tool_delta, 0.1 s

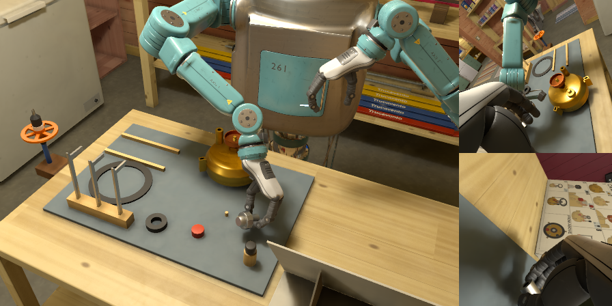R 69 738 666, -31 91 -27, 67 0 -74, 14, tips 16 29 124, 21 59 125, 5 57 125. L 239 542 845, 1 100 1, 98 -1 21, 63, tips 15 -6 125, 21 -85 125, 4 -85 126. Base. Camera 792, 1 64 77, 100 -1 0

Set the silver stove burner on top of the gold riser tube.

R496504458493478481486t502523492i499485494m500491496 L483477467497501502497t500498500i500502500m500501500 B500500500
